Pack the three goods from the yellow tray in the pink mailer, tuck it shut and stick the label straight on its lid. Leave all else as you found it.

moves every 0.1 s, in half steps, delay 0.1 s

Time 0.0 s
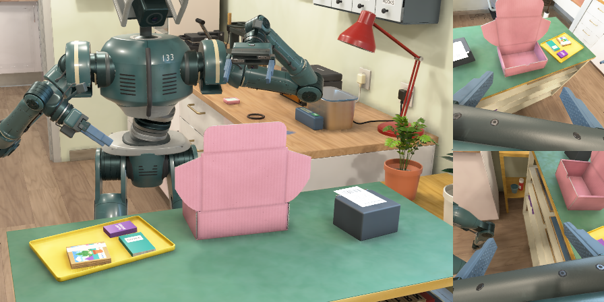C520 R426647666580560507530470410110e341659706 L520607694483556419403503523110e576629767

hold
B502502501
B508508503
B515515507
B522522510
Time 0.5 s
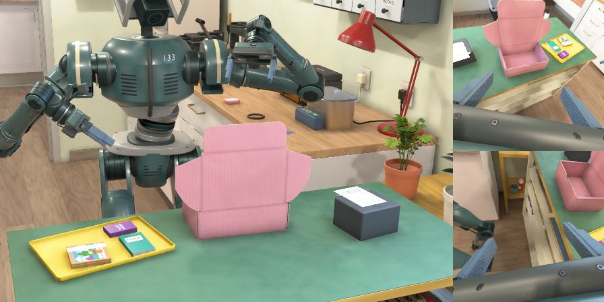C520 R428647665580560507531469410110e342659705 L523607693483556418403504522110e577629767

B528528512
B532532514
B533534515
B533534515
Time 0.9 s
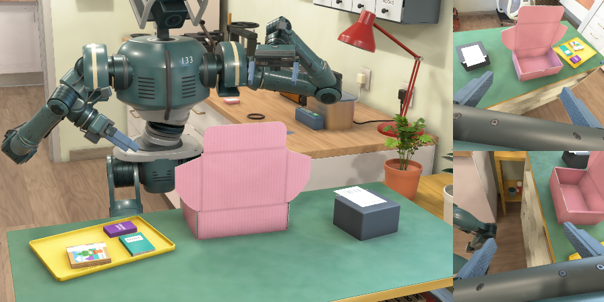C520 R447647654579560510534470411110e358659693 L540607686486556418402503519110e590629763

B531532514
B528528513
B523522510
B516516507
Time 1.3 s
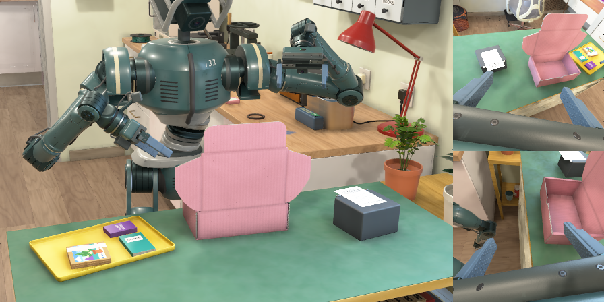C520 R467647644579560513538470413110e377659678 L559607680490556418401503515110e606629758

B508509504
hold
hold
hold
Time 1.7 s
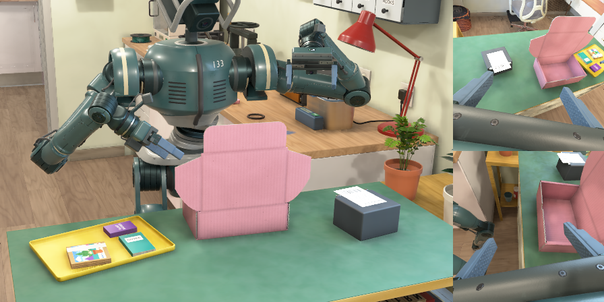C520 R472647642579560514539470413110e384659674 L563607678490556417401503514110e612629757

hold
hold
hold
hold
R490504482503512502489
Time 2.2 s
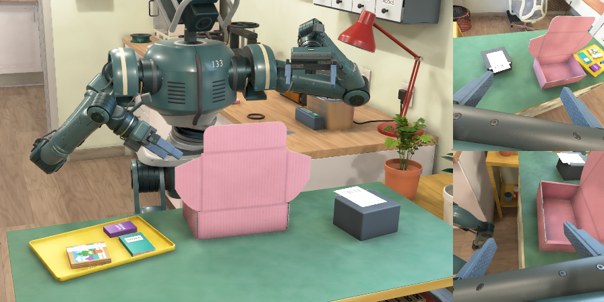C520 R472647642579560514539469413110e383659674 L563607678491556417401503514110e611629757

R481506462507526504500
R470510439512540507500
R462514425515548509500
R456516416517554511500
